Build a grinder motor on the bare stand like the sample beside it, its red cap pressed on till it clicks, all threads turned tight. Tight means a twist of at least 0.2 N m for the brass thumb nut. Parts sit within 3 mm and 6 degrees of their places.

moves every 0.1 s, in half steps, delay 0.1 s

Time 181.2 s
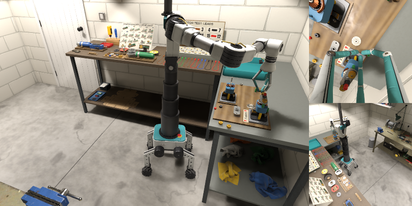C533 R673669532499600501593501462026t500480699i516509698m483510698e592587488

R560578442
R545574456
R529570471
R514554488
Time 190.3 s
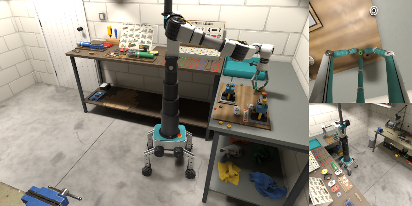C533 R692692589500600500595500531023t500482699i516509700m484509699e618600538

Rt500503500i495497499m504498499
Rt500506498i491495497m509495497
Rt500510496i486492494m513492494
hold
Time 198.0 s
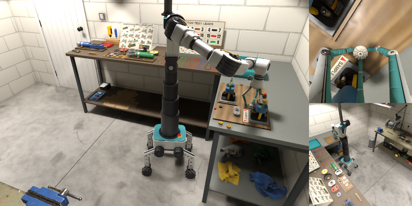C533 R663696539500600500598500479048t500469700i526515699m474515699e589599489

Rt500507498i490494497m510494497
R497494502t500511497i486492496m515492496
R497478502m514492496
R498456501
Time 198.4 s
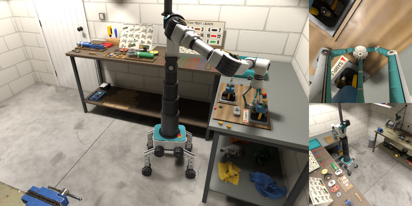C533 R663696539500600500598500479044t500471699i525514699m476514699e589599489

R499424503e497464485
R498400504t500509498e498452482
R490382511
R478376521500502500500
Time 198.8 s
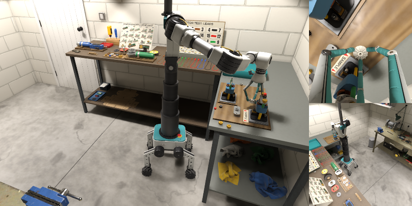C533 R663681539500600500598500479044t500471699i525514699m476514699e589592486

R451376546500508500500
R424376571500512500500
R404376594501516502500
R394382600499518503500e504456495
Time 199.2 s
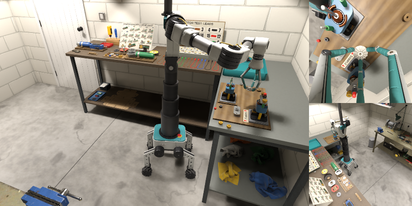C533 R652660549501600500596499473044t500471699i525514699m475514699e587585484

R393404603499518503500
R399436597499518503500
R422480575
R448514548501508502500
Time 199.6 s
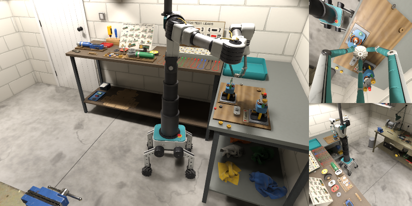C533 R635648564501600500593499463044t500471699i525514699m475514699e590581485

R475524524
hold
hold
hold
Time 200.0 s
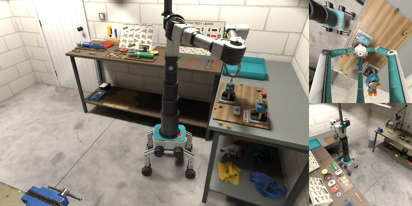C533 R632651567500600500593500462044t500471699i525514699m475514699e591583486

hold
hold
hold
R499498503
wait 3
R498500501
R498504501
R498508501
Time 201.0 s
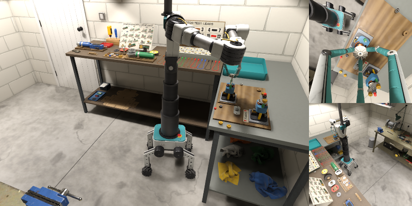C533 R632651567500600500593500462044t500471699i525514699m475514699e590583486

R499508503
R499508503
R499510503
R497510502
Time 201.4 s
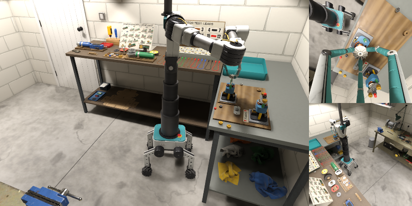C533 R633653567500600500593500462044t500471699i525514699m475514699e590583486

R497510502
R497506502
hold
R499500503
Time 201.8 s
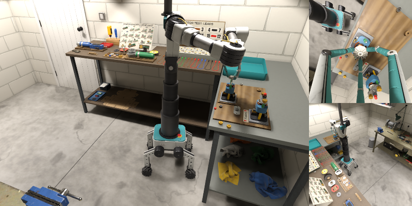C533 R632655567500600500593500462044t500471699i525514699m475514699e590585486

hold
hold
R498514501
R497532502
R497550502
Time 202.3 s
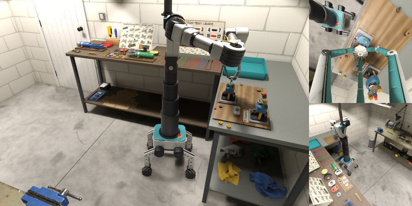C533 R632657567500600500593500462044t500471699i525514699m476514699e590586486

R498554504
R499546503
R498534501
R499518503e495500496
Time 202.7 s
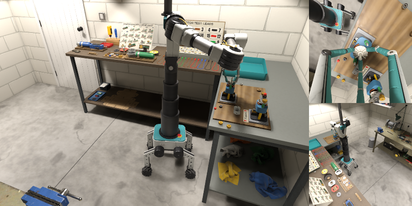C533 R633666567500600500593500462044t500471699i525514699m475514699e589590487

Re495498496
hold
hold
hold
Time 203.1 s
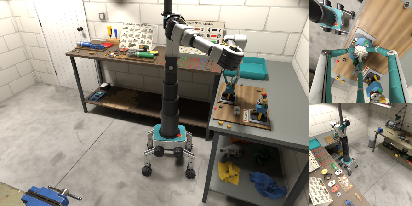C533 R633667567500600500593500462044t500471699i525514699m475514699e589590487

Rt500507499i490494497m510494497
R497496502t500502499i497498499m503498499
R497494502t500499500i501500500m499500500
R498492501t500499500i501501500m499501500
R498480501t500498500i501501500m499501500
R499462496t500498500i502501500m498501500
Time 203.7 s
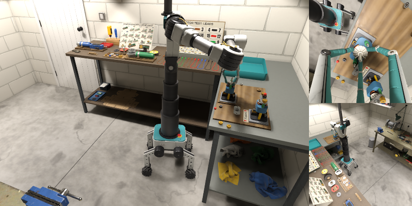C533 R632666567500600500593500462048t500469699i526515699m474515699e589590486

R500436471t500494500i505503500m495503500
R501422440t500490500i509505500m490506500
R502444403i508505500
R502486375t500495501
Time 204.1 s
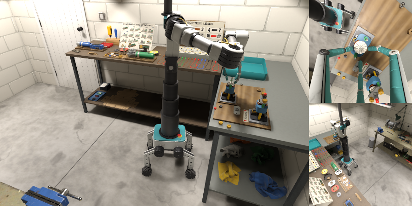C533 R633656561500600500593500462064t500461699i533519699m467519699e584584481

R503542362
R504580356e401510450
R504604366e417514464
R503612381e433518474
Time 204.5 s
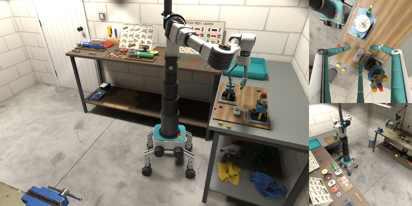C533 R634663537500600501593501462071t500458700i536521699m464521699e568584472

R501614418499498498500e458522487
R500612452
R498594482
R498570497
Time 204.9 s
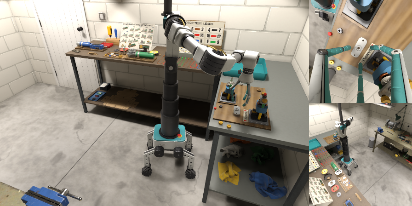C533 R635683523499600501593501463071t500458700i536521699m464521699e563589471

R499538503
R498516504
hold
hold
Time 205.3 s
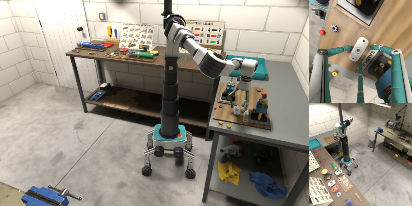C533 R635690523500600500593500463071t500458700i536521699m464521699e564591471

hold
R498514504
R498530504
R498530504
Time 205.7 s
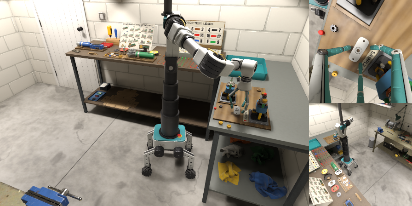C533 R635692523500600500593500463071t500458700i536521699m464521699e564592472

hold
hold
hold
Rt500503500i498499501m502499501
Rt500509500i493496501m507496501
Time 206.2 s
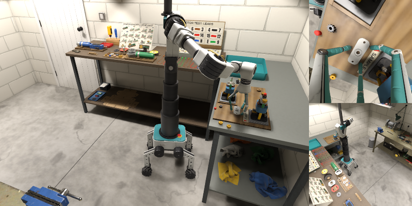C533 R635695523500600500593500463071t500458700i536521699m464521699e564593472

Rt500512500i490494500m510494500
Rt500512500i489494500m511494500
Rt500502499i498499499m502499499
Rt500505498i496496498m504496498
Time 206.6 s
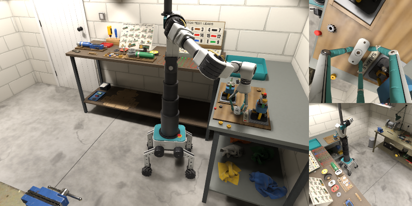C533 R635695523500600500593500463051t500468700i527517700m473517700e564593472

Rt500509497i492492497m508492497
Rt500512497i490491497m510491497
R499494503
R499480503t500513497i493491498m506491498
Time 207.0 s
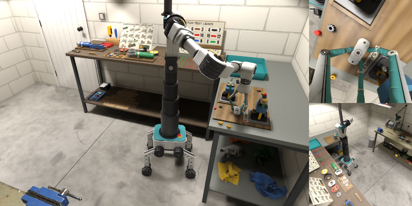C533 R635695523500600500593500463046t500468699i523516698m477516698e564593472

R499458503t500512498i495490499
R498428501m504490499
R498402504i496490498
R498386511
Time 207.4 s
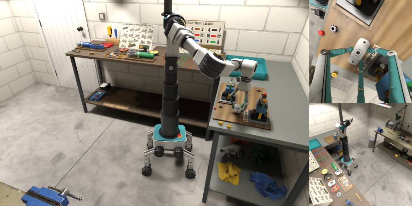C533 R635687523500600500593500463045t500467699i522515699m477515698e563589471

R498382523498502501500t500513497i497490498m504490498e499456491
R498382556
R499382594i498490498m503490498
R499382627
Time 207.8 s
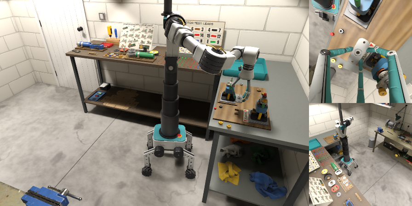C533 R635668528500600500593500462045t500466699i522514699m477514699e566583471

R501386640
R500412646i499490498m502490498
R500444643e598490558
R499488623e581502555
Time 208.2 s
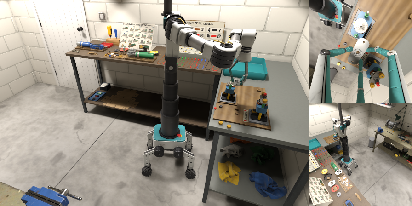C533 R635650551500600500593500462045t500466699i523514698m477514698e583581480

R498516592
R497524554
R496514527
hold
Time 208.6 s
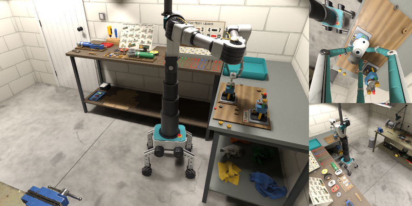C533 R635652566500600499593500462046t500466699i523513698m477514698e591582486

hold
hold
R498498501
R499502498
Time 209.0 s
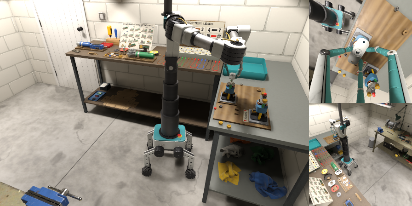C533 R635652566500600500593500462046t500466699i523513698m477514698e591583486

R499506498
R499508498
R498510501
R499512503
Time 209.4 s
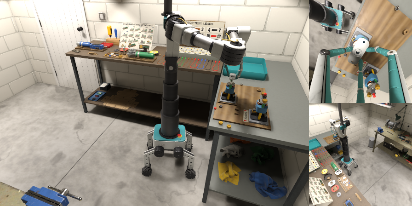C533 R635654566500600500593500462046t500466699i523513698m477514698e591583486

R498512504
R498512504
R497512502
R497512502
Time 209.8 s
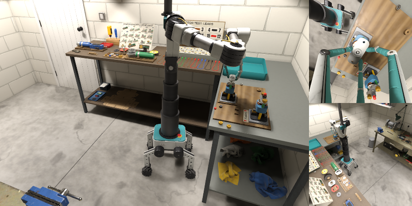C533 R635657566500600500593500462046t500466699i523513698m477514698e590585486

R498512501
R499510503
R499510503
R498512504
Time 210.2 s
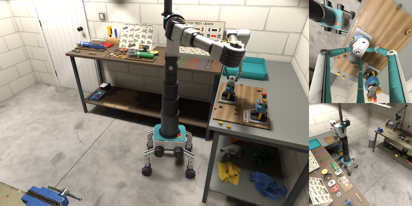C533 R635659566500600500593500462046t500466699i523513698m477514698e590586486

R497512502
R498514501t500515497i498491499m501491499
R498512501
R498512501
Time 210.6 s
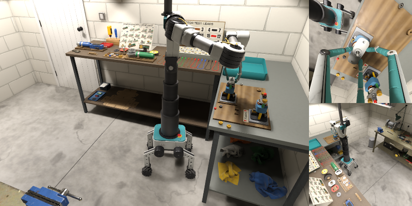C533 R635661566500600500593500462046t500466699i524513698m477514698e590587486

R498510501
R498512501
R497512502
hold
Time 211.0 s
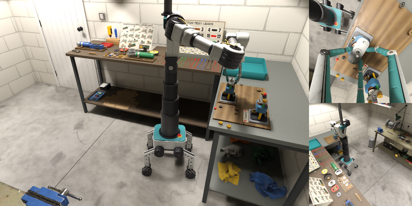C533 R635664566500600500593500462046t500466699i524513699m477514698e590588486

hold
R498500501
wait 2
Rt500508498i499496499m500496499
R498498501t500501500i500501500m500501500
Rt500499500i501500500m499500500
R498490501t500499500i502500500m498500500
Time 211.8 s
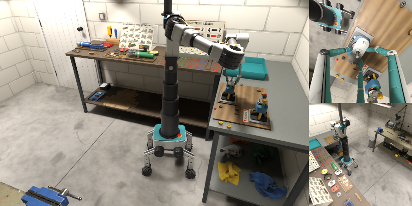C533 R635664566500600500593500462048t500464699i524515699m477515698e590589486

R497464502t500498500i503500500m497500500
R498438504t500498500i503501500m497501500
R498442504t500496500i507504501m492504501
Rt500498500
